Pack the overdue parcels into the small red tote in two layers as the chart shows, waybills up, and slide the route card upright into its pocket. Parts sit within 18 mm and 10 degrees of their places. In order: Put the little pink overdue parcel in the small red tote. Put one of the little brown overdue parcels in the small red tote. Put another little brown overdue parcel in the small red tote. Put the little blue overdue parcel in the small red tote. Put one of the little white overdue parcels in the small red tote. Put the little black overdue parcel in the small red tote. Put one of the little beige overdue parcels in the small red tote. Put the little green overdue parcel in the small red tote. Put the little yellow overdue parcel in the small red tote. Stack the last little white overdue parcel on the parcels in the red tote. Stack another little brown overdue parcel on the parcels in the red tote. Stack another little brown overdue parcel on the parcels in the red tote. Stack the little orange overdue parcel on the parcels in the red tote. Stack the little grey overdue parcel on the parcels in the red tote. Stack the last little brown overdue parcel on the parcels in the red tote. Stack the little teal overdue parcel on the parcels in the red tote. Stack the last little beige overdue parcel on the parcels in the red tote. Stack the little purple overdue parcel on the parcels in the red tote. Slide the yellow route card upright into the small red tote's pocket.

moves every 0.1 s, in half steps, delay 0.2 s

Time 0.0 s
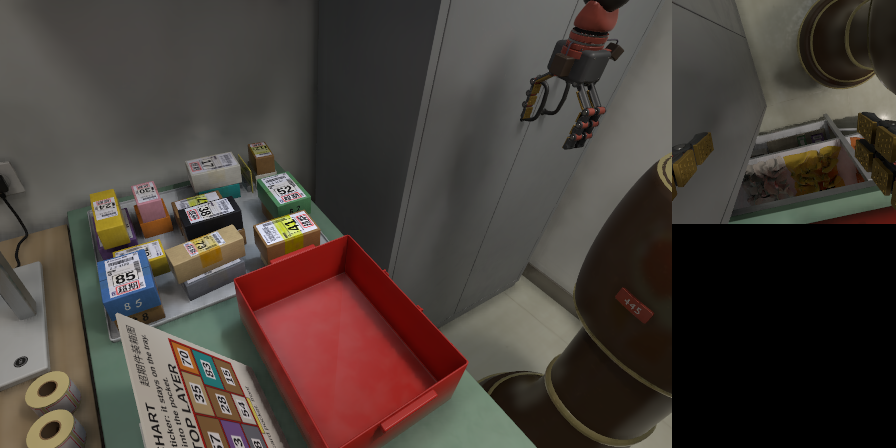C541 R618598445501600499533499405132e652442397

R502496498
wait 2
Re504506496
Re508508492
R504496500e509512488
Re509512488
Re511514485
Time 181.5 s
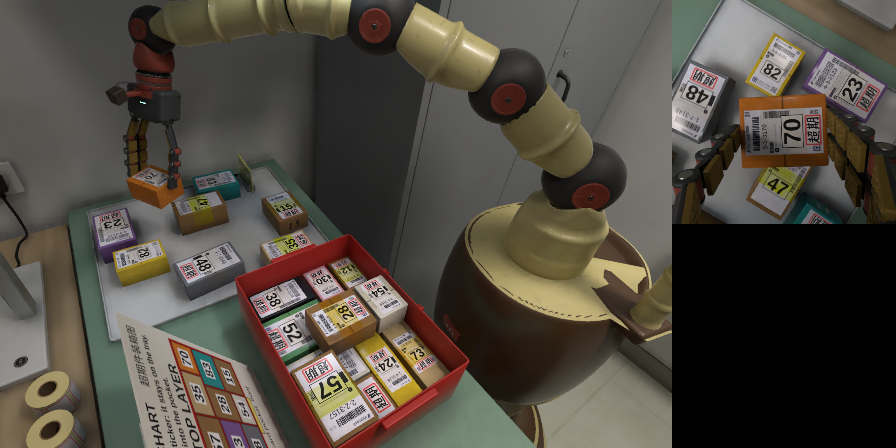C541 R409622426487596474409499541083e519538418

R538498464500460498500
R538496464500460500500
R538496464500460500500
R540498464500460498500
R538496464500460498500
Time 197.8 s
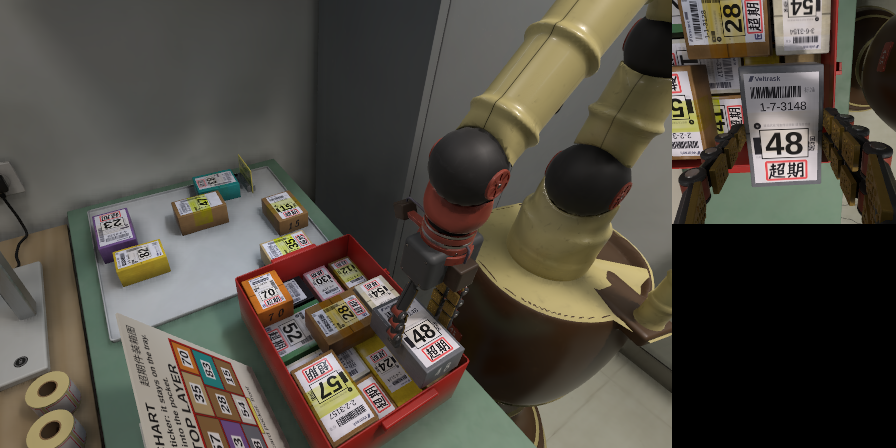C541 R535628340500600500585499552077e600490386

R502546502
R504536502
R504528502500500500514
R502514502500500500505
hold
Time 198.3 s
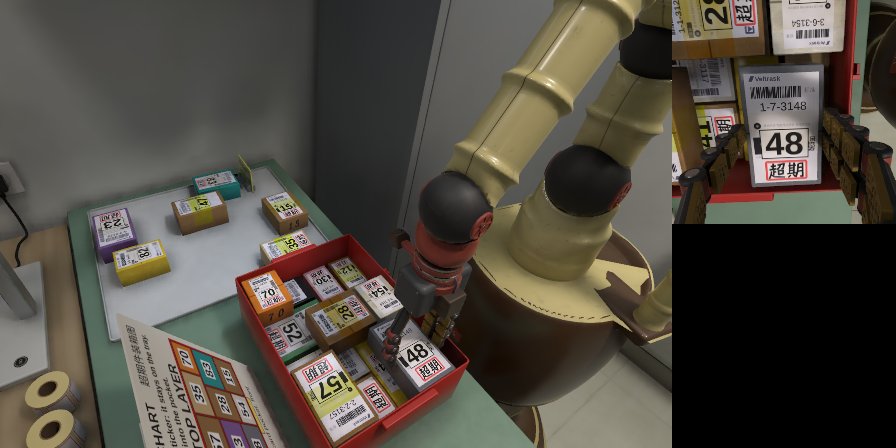C541 R535641340501600500585499552077e592493380

R502502502
hold
R500494502504500494500
R498490502507500488500
R494490502511500481500
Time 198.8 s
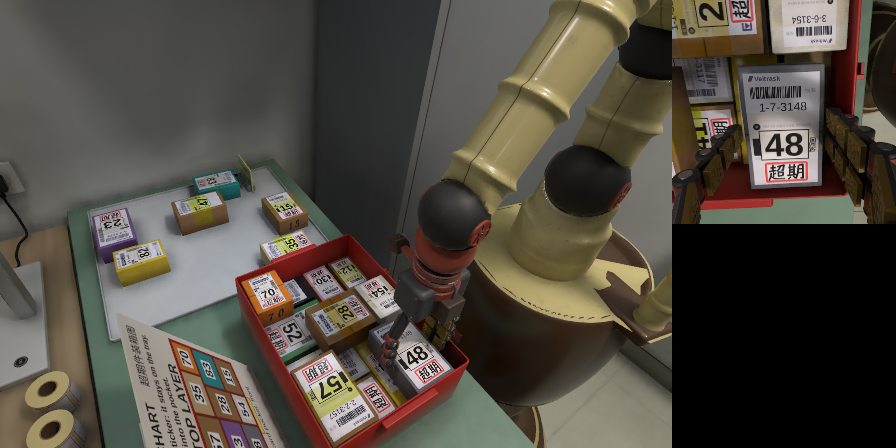C541 R536643340501600501585499552082e591494379

R494490502513500479500
R496490502511500481500
R500492502507500488471
R506494508504500494500
R510496510
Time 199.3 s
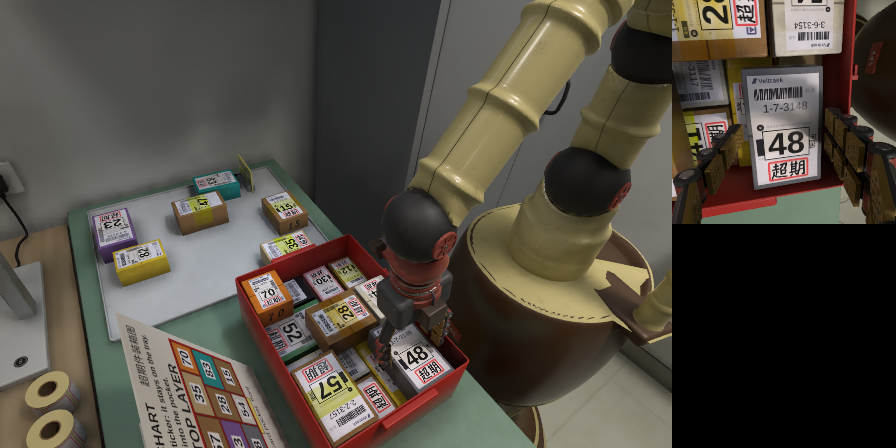C541 R534641340516598510584481551082e583496374

R508496508
hold
hold
hold
hold
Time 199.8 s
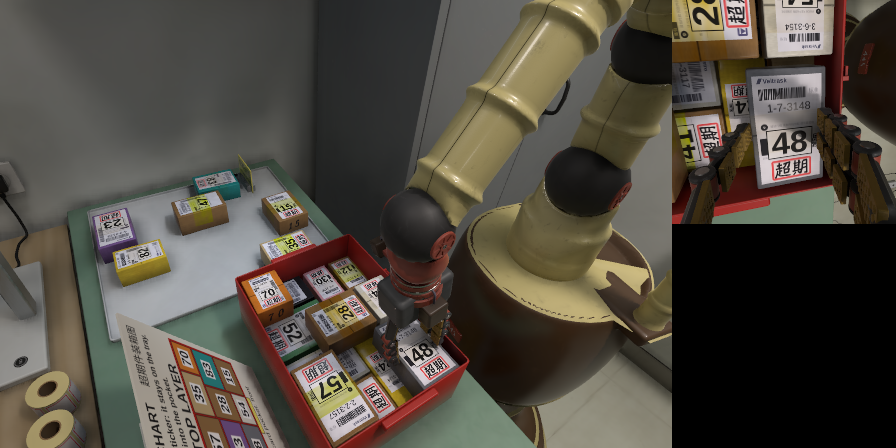C541 R535640341518598511583479551062e582496374

hold
hold
hold
R500498506
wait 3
R498474502498500502500
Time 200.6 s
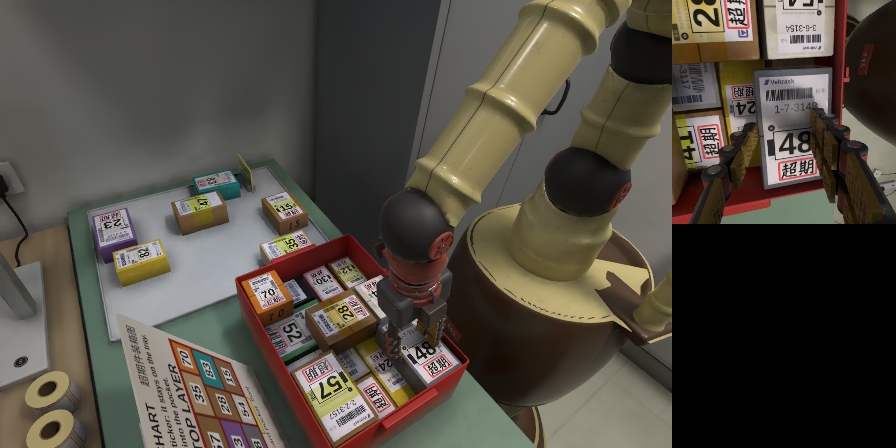C541 R535641341518598511583479551053e582496374

R496452500496500504500
R494434502491500516500
R491434512485500525538
R476448545485500523500
R457468578489500517500
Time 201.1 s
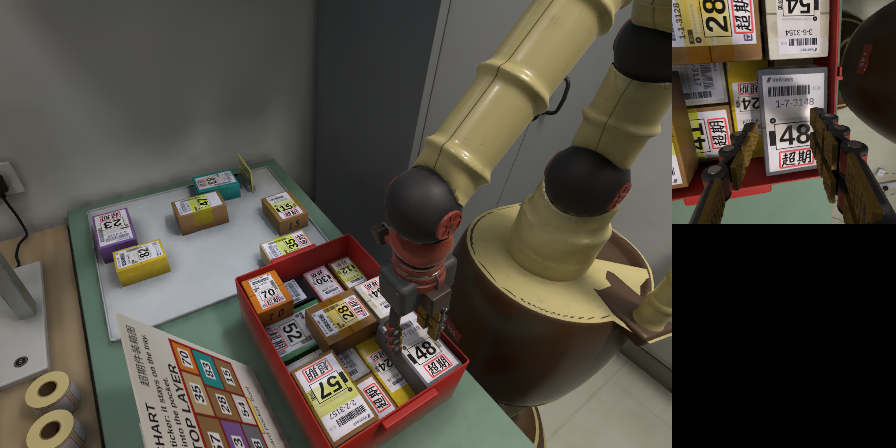C541 R534633341513599508584484551053e589493378

R444490599
R441500605
R443506607
R445506607
R445506609
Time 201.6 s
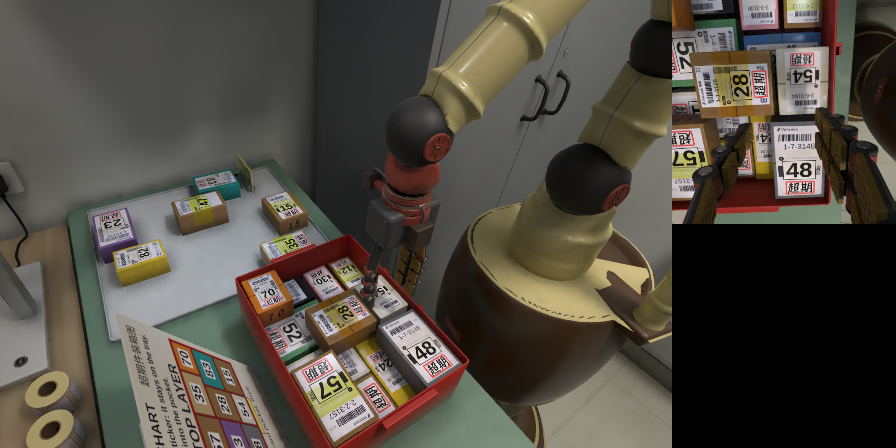C541 R524626359501600499585500552067e598490389

R445506609
R445506609
R445506607504500502500
R443506607
R445506607
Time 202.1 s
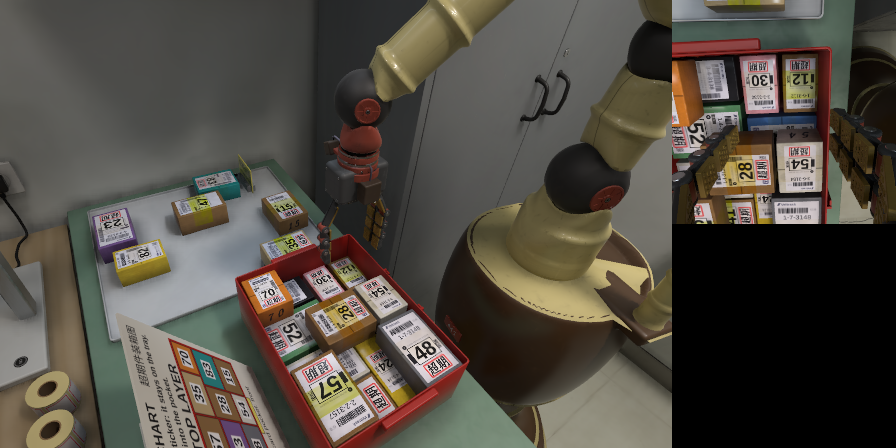C541 R509628386501600499585500552091e588491393

R445506607
R445506607
R443506607
R443506607
R445506605
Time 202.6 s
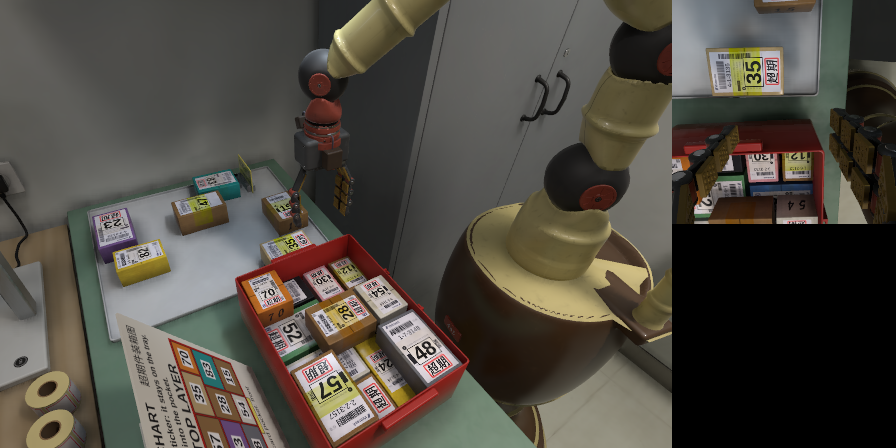C541 R495630412501600499585500552091e575495401

R447506605
R445508603
R446514599
R458536580
R472554555
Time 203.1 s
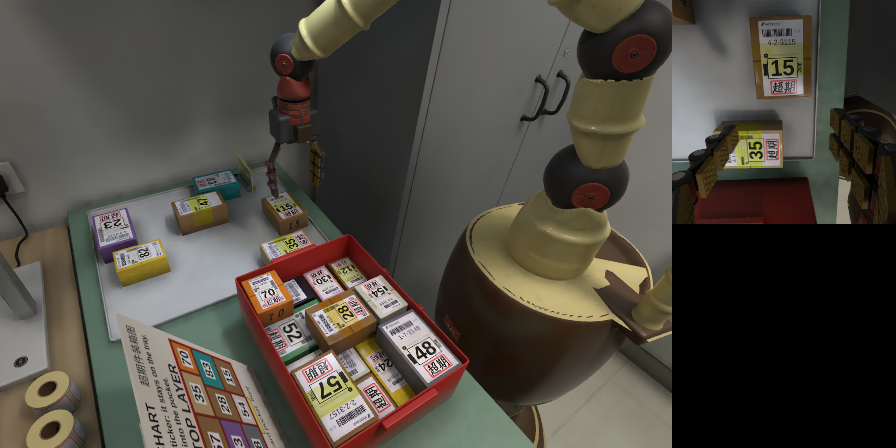C541 R479633442501600499585500552091e558504415

R487556525
R496542508
R502522498
hold
hold
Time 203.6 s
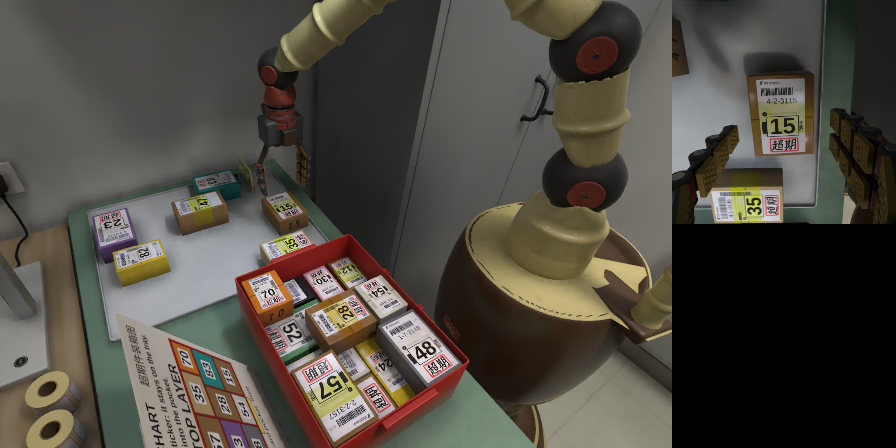C541 R473643452501600499585499552091e551511420

hold
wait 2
R504498498
R504498496
hold
hold
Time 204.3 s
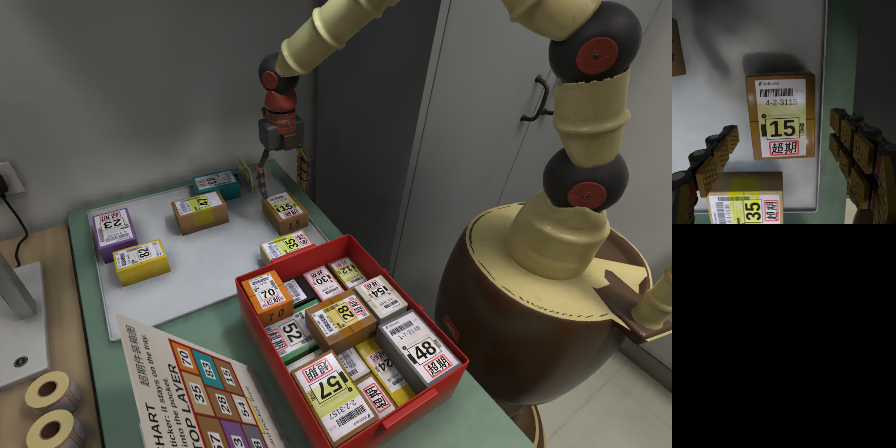C541 R473645452501600500585500552091e551511420

hold
R502512498
R500530496
R500544494
R500544496500500500484
R504538498
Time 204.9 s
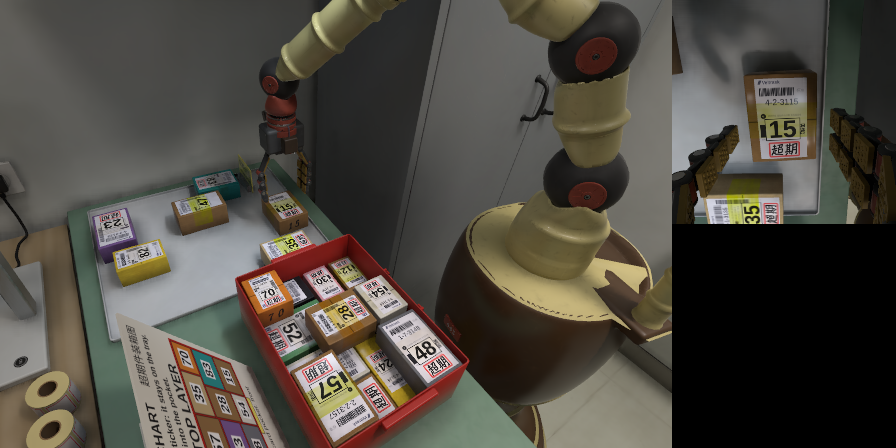C541 R474648451501600500585499552091e549513420

R504526500
R504512498
hold
hold
hold
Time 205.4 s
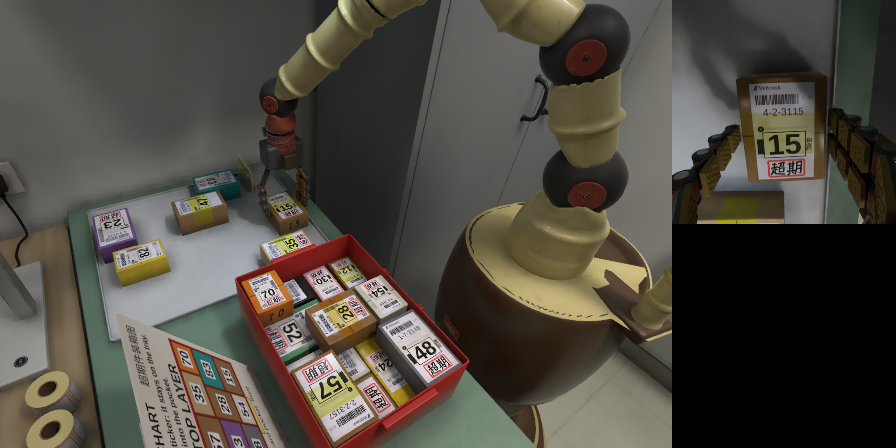C541 R473657451501600500585499552084e545517422

R502472500
R502442500500500502493
R500408500500500502504
R504390498
R504380494
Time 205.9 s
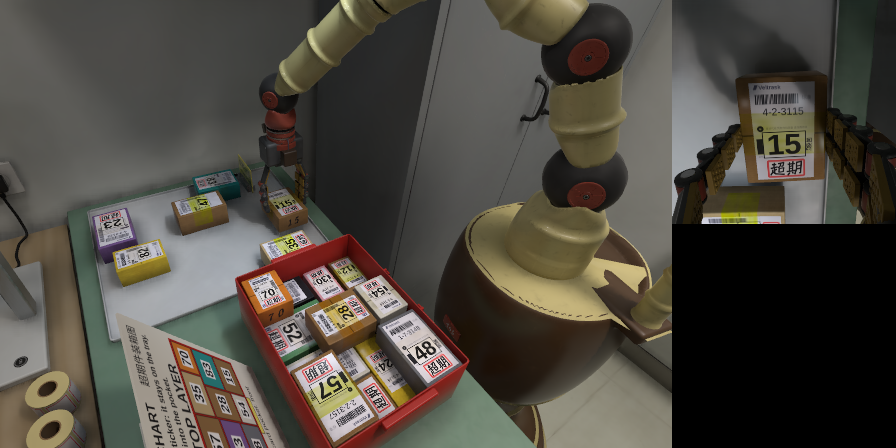C541 R473652451500600500585500552081e548514421

R507382486
R522406457
R537432428
R550466404
R553486395
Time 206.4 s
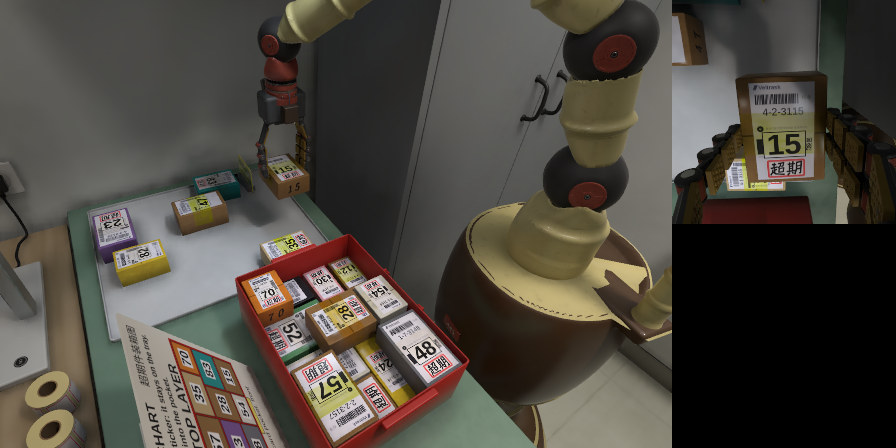C541 R475626447500600500585500552081e560503415

R557502393
R555502395
R555502393
R555502393
R555502391
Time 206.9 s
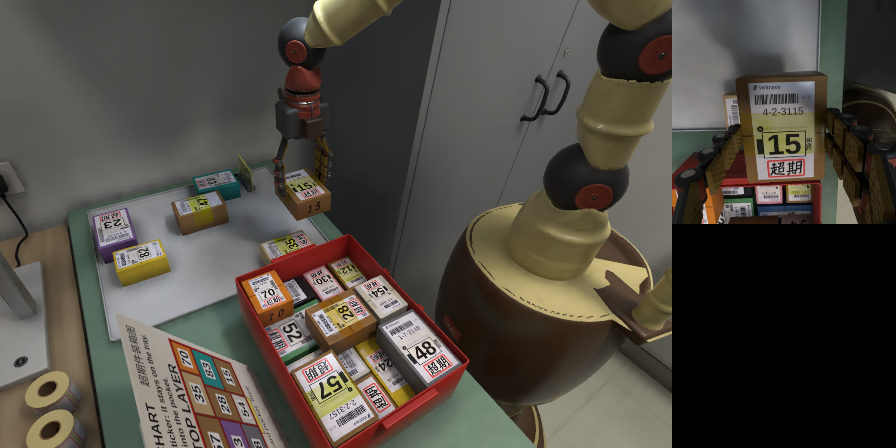C541 R488622422500600501585500552081e574495403

R553502393
R552502404
R544502416
R533500436
R522500457
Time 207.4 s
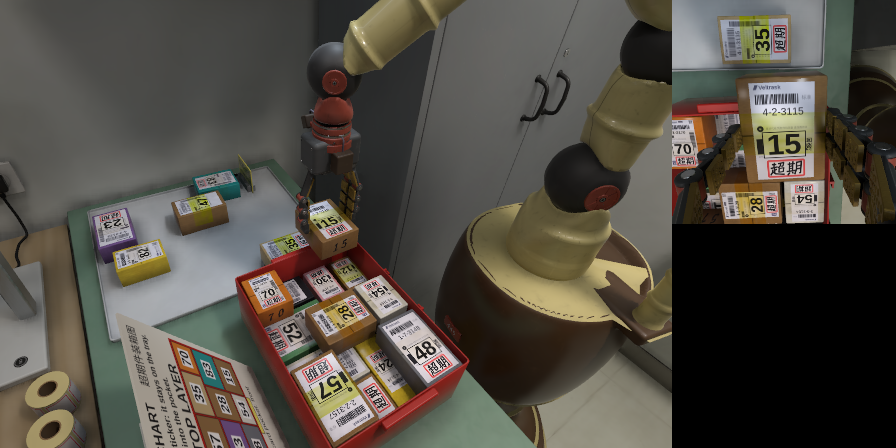C541 R501624395500600501585499552081e585492395

R511498479
hold
hold
hold
hold
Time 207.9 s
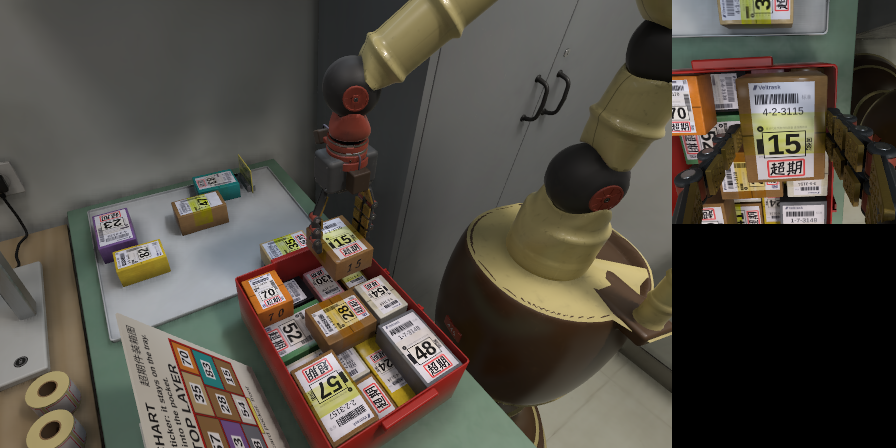C541 R506624385500600500585500552081e589491393

hold
hold
R502496502
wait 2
R504508502
R506522502
R506542500
R504554500
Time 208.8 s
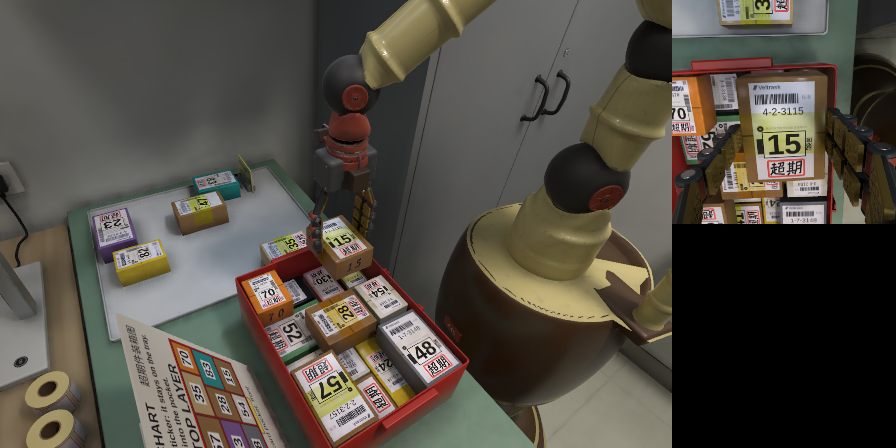C541 R506625386500600500585500552081e588491393

R504560502
R502556502
R502544502
R502532502500500500514
R502516502500500500505
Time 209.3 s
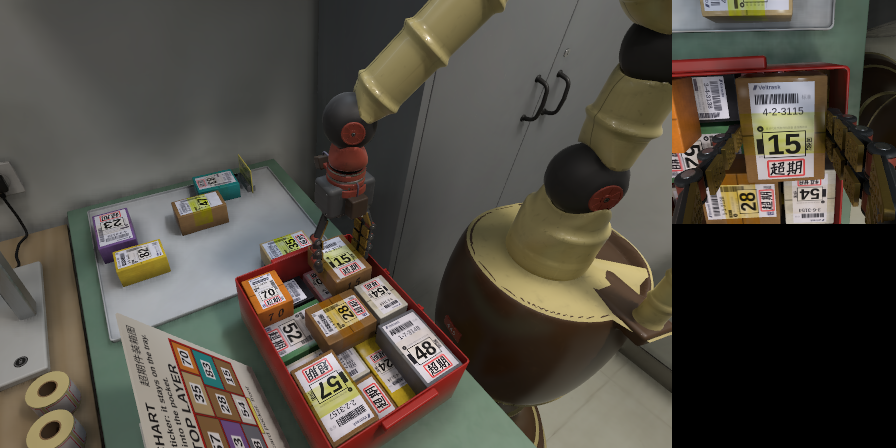C541 R507639386501600500585499552081e580495392

hold
hold
hold
hold
hold
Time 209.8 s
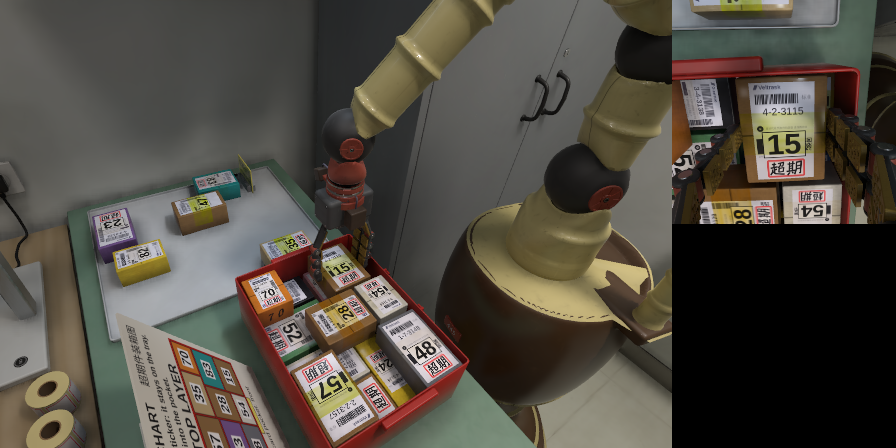C541 R507643386501600500585499552086e577497392

R500494500504500494500
R498492500509500486500
R496490498513500479500
R496488498515500477500
R498488500511500481500
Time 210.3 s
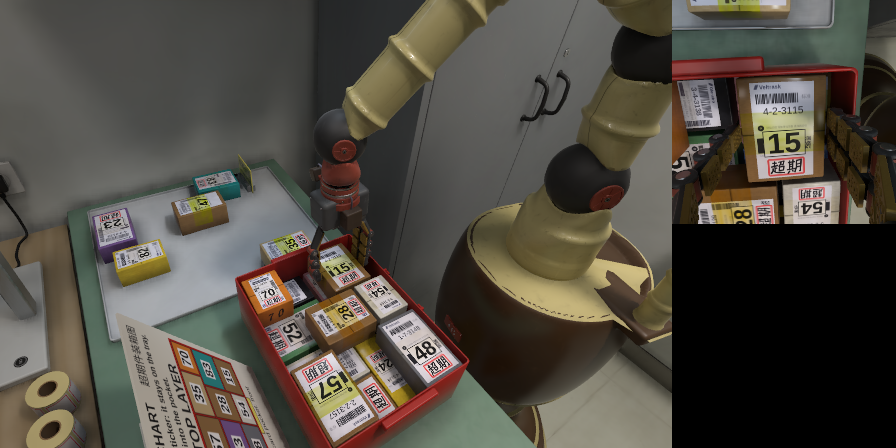C541 R506643386507600504585492552086e574497391

R500490502507500486473
R508494504504500492500
R512496505
R512498505
hold
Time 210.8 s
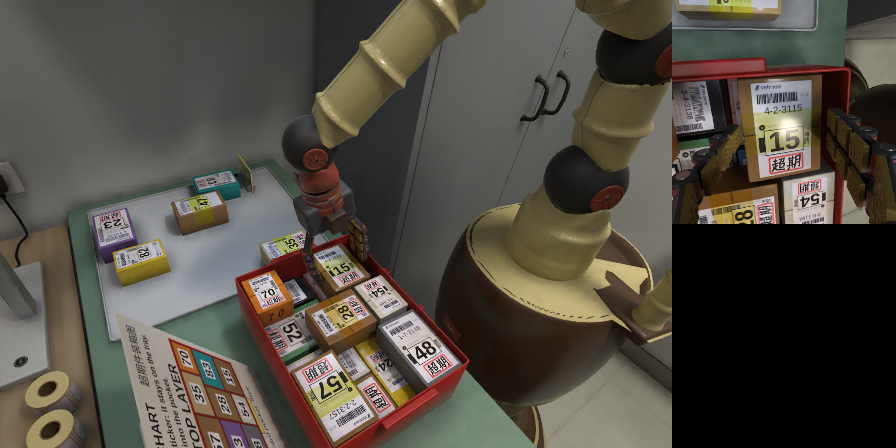C541 R506641386520597512583477551086e566500388

hold
R500498502
hold
hold
hold
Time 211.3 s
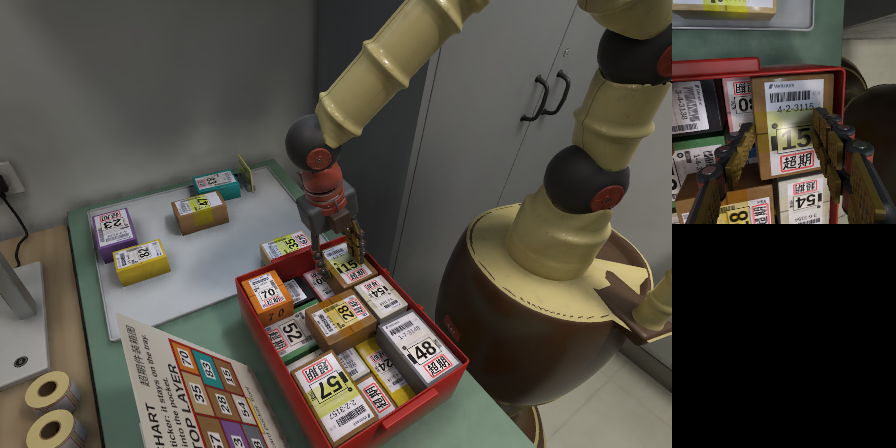C541 R507641386520597512583477551059e567500388

hold
R498474498500500502500
R494452496496500506500
R494434498491500516500
R492436506485502527532
R477446527485514527500
R456464550489526521500
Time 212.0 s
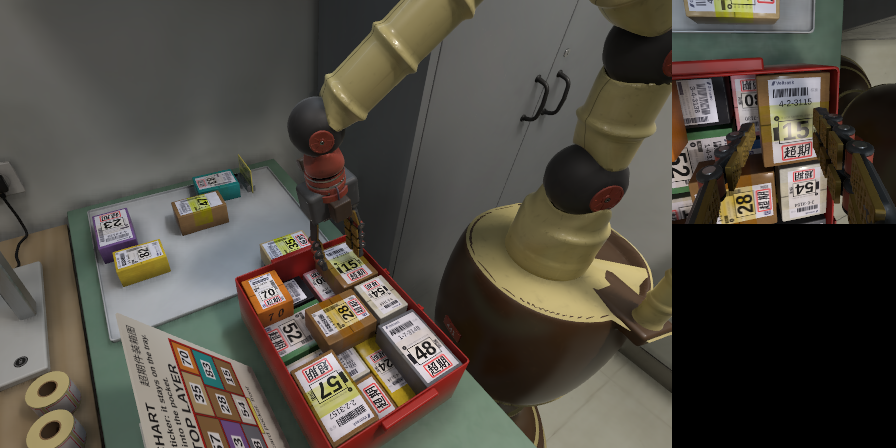C541 R506634386515598509584482552059e574496390

R437486567494534510500
R429500575498538504500
R429504579500540500500
R431502579500542500500
R433502579502542502500
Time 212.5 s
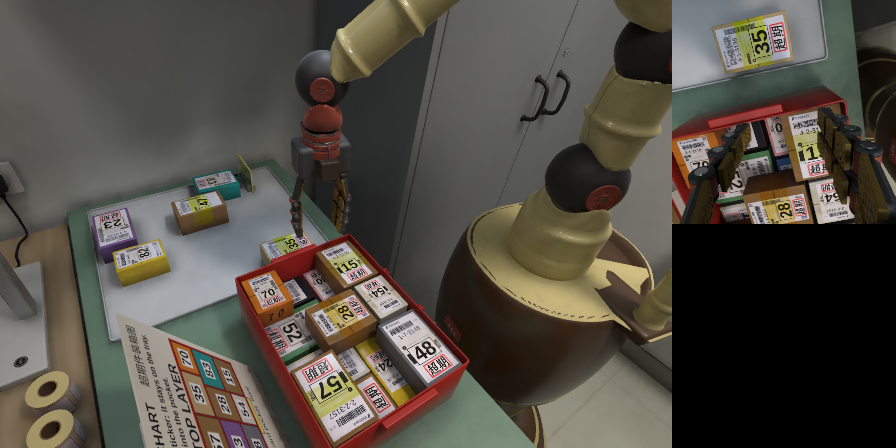C541 R494627398501600500595499532072e577494396

R433504579502542502500
R431504579502540502500
R431504579502540500500
R431504577502540502500
R433504577502540502500
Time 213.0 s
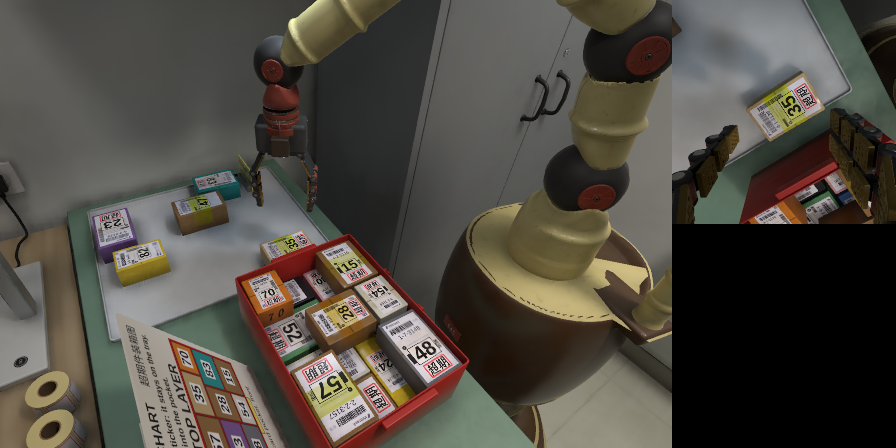C541 R476628418501600499600499496091e562501404

R433504577502540502500
R433504577502542502500
R431504575502542502500
R431504575502540502500
R433502577502540502500
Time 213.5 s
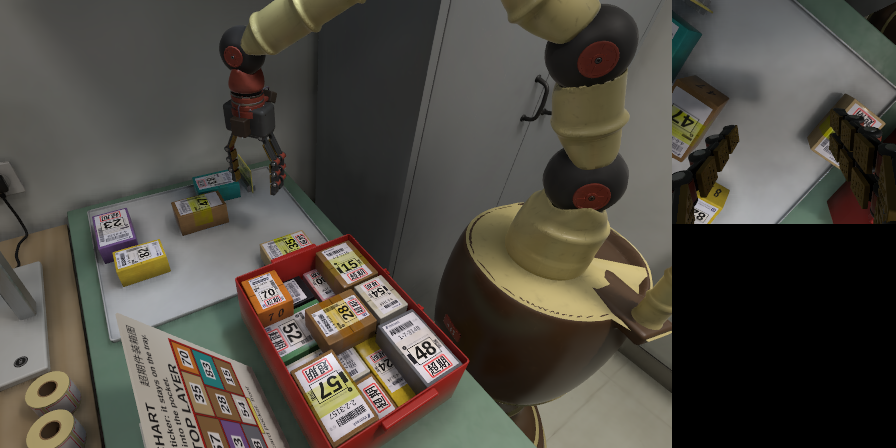C541 R458630438501600499592499461091e547511413

R433502577502540502500
R433504575502540502500
R431504575502540502500
R433506575502540502500
R435512573502540502500
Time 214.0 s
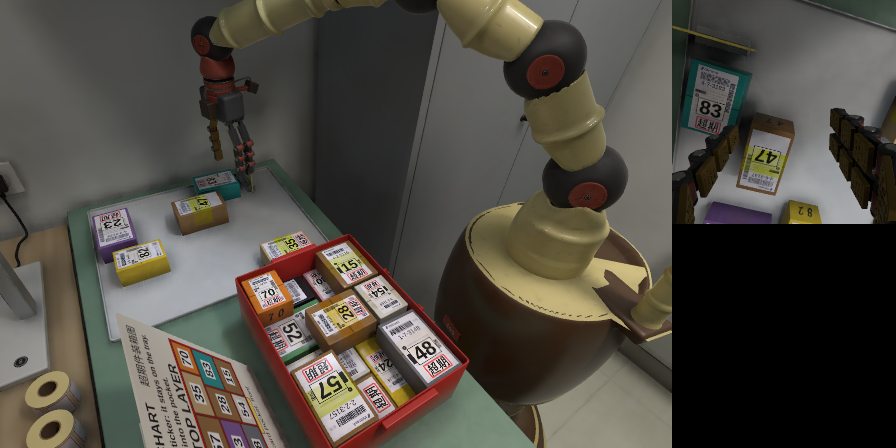C541 R440632458501600500572499431091e532526424

R449534560500532502500
R464554544500522502500
R483556521502512504500
R494540504
R502516496
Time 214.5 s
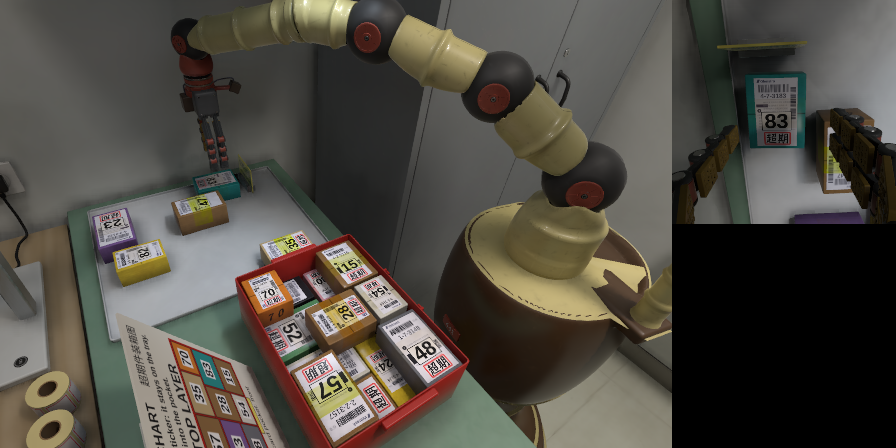C541 R425639475502600499548498412091e519549435

hold
hold
hold
hold
R504496498500500500500
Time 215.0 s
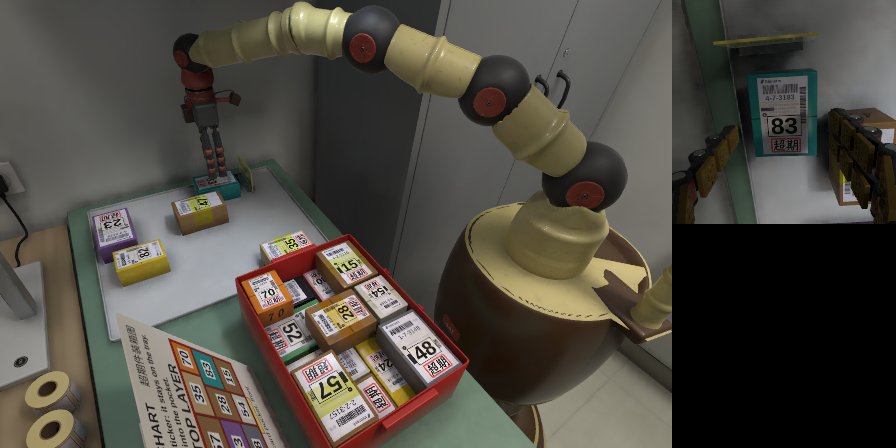C541 R424645476500600500546500411091e518552435

R504504498
R504518498
R504534498
R504542498
R504538500500500500484
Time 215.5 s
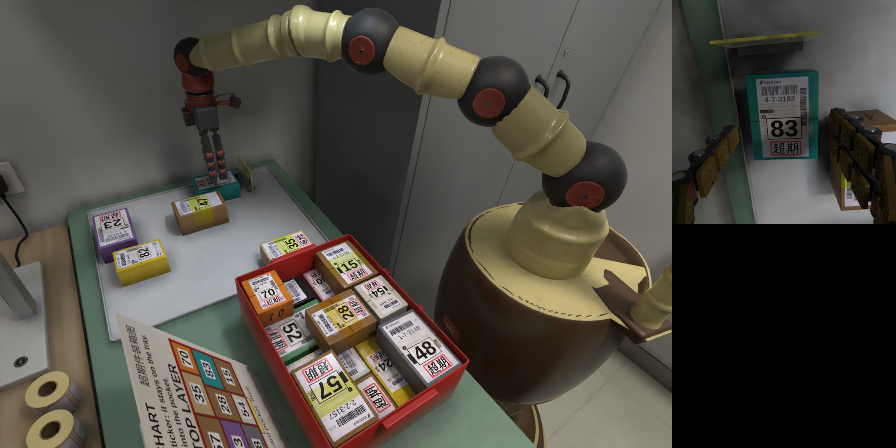C541 R424648476500600500546500411091e518553435

R504528500
R502514500
R504504498
R504498498
hold
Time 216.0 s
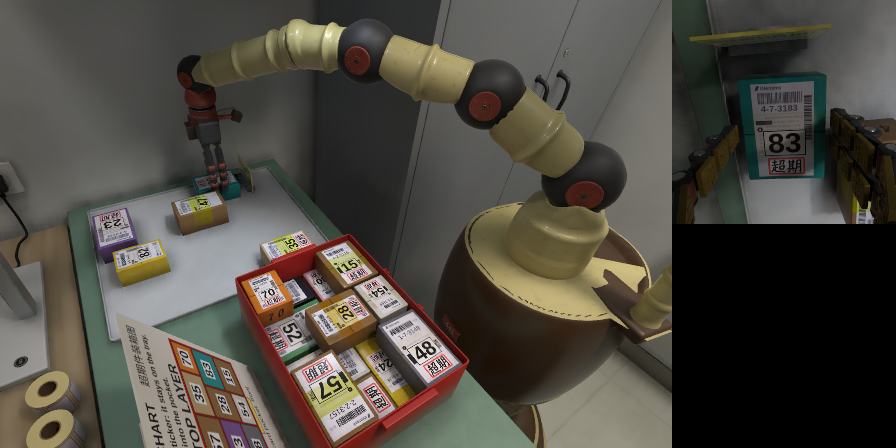C541 R424656476501600500546500411090e517557436

hold
hold
R504496498500500500493
R504496498500500500504
hold
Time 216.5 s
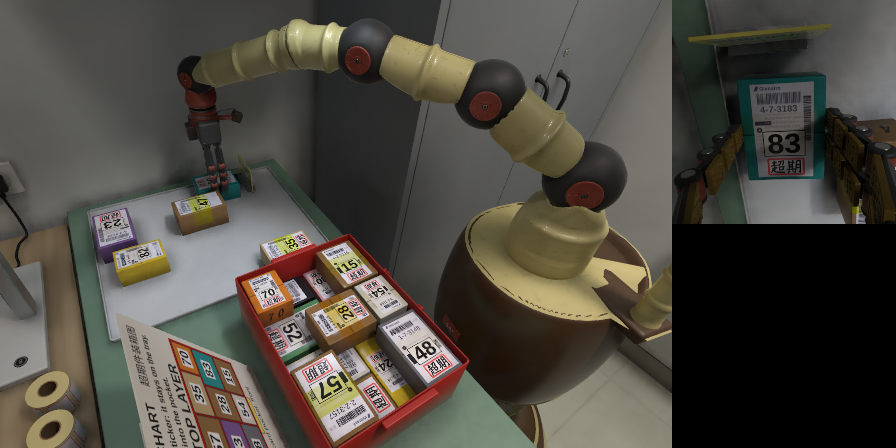C541 R424656476501600500546500411081e517557436

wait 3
R504496496
hold
hold
R504496498
hold
R504492498
R504472498
R504446498
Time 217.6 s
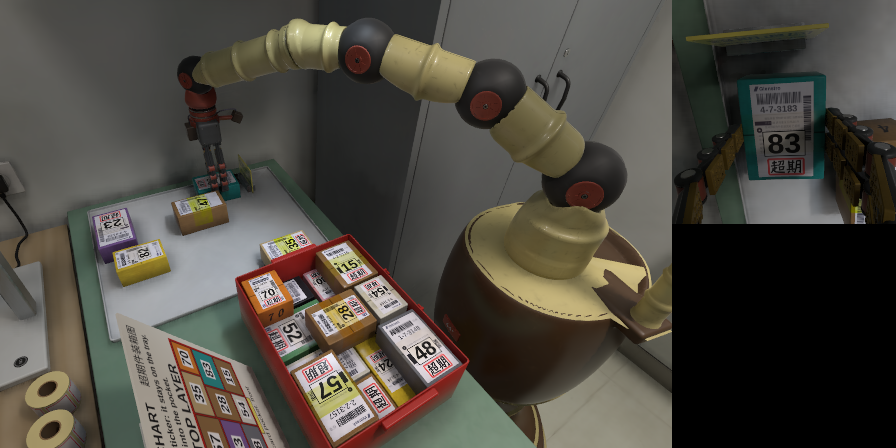C541 R424656476501600500546500411081e517557436

R502412500
R504392498
R504382496
R510386490500504500500
R525404469500514500500
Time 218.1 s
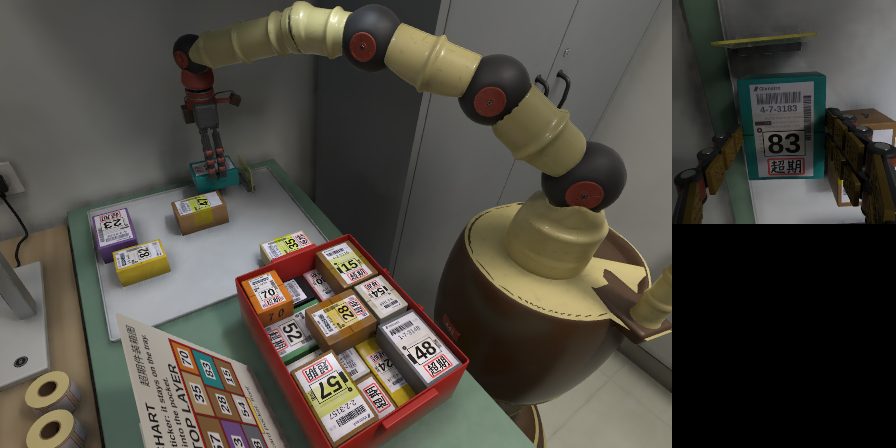C541 R424642476500600500546500411081e519550435

R542422444500524500500
R555454421500532500500
R560478411500536498500
R564496409498538498500
R562498411498538498500
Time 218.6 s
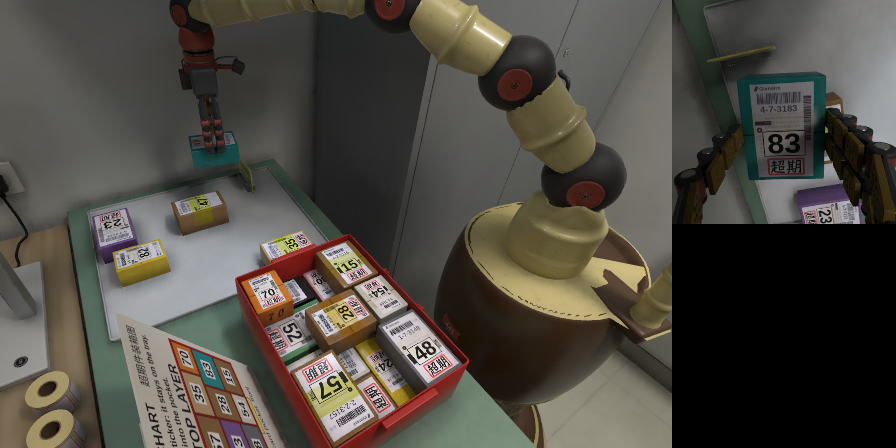C541 R430621466499600501532501405081e528531427

R564498411498538500500
R564498411498538498500
R564498409498538498500
R562498409498538498500
R562498409498538500500
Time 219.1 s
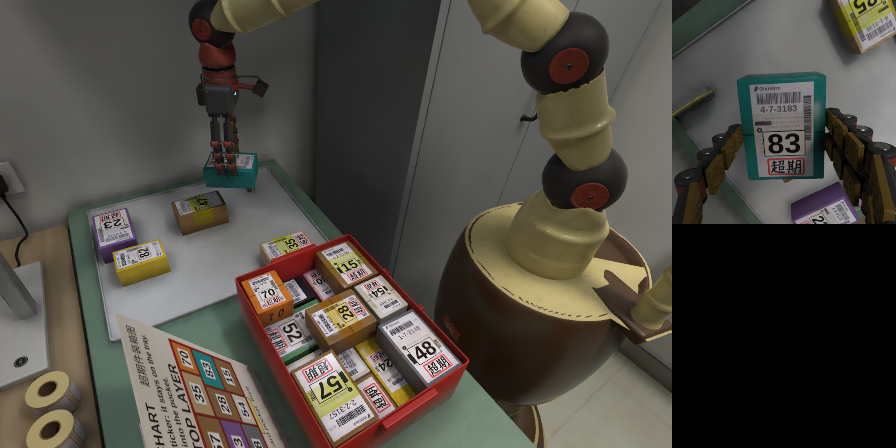C541 R446621443500600501499501400081e541514415

R564496409498538500500
R564496411498538498500
R564498411500538498500
R562500411500538498500
R562498409498538500500
